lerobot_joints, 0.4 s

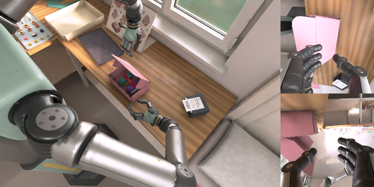R joints 68 66 -117 94 -8 59 -54, 399 -195 898, -12 96 -24, -99 -12 1, 50, tips 0 -35 145, 23 33 146, 0 33 147, -23 33 147. L joints 114 5 -117 77 -71 35 -19, 561 7 1060, -11 -4 -99, 99 -2 -11, 25, tips 0 22 145, 23 -21 147, 0 -21 147, -23 -21 146. Torso joints 783. Base. Camera 148 -462 1696, 36 33 -87, 72 -69 3
{"right_j1.pos": 68.2, "right_j2.pos": 66.1, "right_j3.pos": -117.0, "right_j4.pos": 94.3, "right_j5.pos": -7.7, "right_j6.pos": 58.7, "right_j7.pos": -53.6, "right_grip.pos": 40, "right_thumb_x.pos": 0.0, "right_thumb_y.pos": -34.7, "right_thumb_z.pos": 144.9, "right_index_x.pos": 23.0, "right_index_y.pos": 32.9, "right_index_z.pos": 146.5, "right_middle_x.pos": 0.0, "right_middle_y.pos": 33.2, "right_middle_z.pos": 146.5, "right_ring_x.pos": -23.0, "right_ring_y.pos": 32.6, "right_ring_z.pos": 146.9, "left_j1.pos": 113.9, "left_j2.pos": 4.9, "left_j3.pos": -116.7, "left_j4.pos": 77.5, "left_j5.pos": -70.7, "left_j6.pos": 34.8, "left_j7.pos": -19.0, "left_grip.pos": 20, "left_thumb_x.pos": 0.0, "left_thumb_y.pos": 22.2, "left_thumb_z.pos": 144.8, "left_index_x.pos": 23.0, "left_index_y.pos": -20.7, "left_index_z.pos": 146.9, "left_middle_x.pos": 0.0, "left_middle_y.pos": -20.7, "left_middle_z.pos": 146.8, "left_ring_x.pos": -23.0, "left_ring_y.pos": -20.9, "left_ring_z.pos": 146.3, "t1.pos": 783.4, "forward.pos": 0.0, "left.pos": 0.0, "turn_left.pos": 0.0}

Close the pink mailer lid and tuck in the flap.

{"right_j1.pos": 68.3, "right_j2.pos": 66.1, "right_j3.pos": -117.1, "right_j4.pos": 94.5, "right_j5.pos": -7.8, "right_j6.pos": 58.4, "right_j7.pos": -53.5, "right_grip.pos": 40, "right_thumb_x.pos": 0.0, "right_thumb_y.pos": -34.9, "right_thumb_z.pos": 144.9, "right_index_x.pos": 23.0, "right_index_y.pos": 33.4, "right_index_z.pos": 146.4, "right_middle_x.pos": 0.0, "right_middle_y.pos": 33.4, "right_middle_z.pos": 146.5, "right_ring_x.pos": -23.0, "right_ring_y.pos": 31.9, "right_ring_z.pos": 146.9, "left_j1.pos": 113.0, "left_j2.pos": -4.3, "left_j3.pos": -120.0, "left_j4.pos": 65.6, "left_j5.pos": -72.8, "left_j6.pos": 39.8, "left_j7.pos": -22.8, "left_grip.pos": 20, "left_thumb_x.pos": 0.0, "left_thumb_y.pos": 21.9, "left_thumb_z.pos": 144.8, "left_index_x.pos": 23.0, "left_index_y.pos": -21.0, "left_index_z.pos": 146.9, "left_middle_x.pos": 0.0, "left_middle_y.pos": -20.7, "left_middle_z.pos": 146.8, "left_ring_x.pos": -23.0, "left_ring_y.pos": -20.9, "left_ring_z.pos": 146.2, "t1.pos": 783.4, "forward.pos": 0.0, "left.pos": 0.0, "turn_left.pos": 0.0}
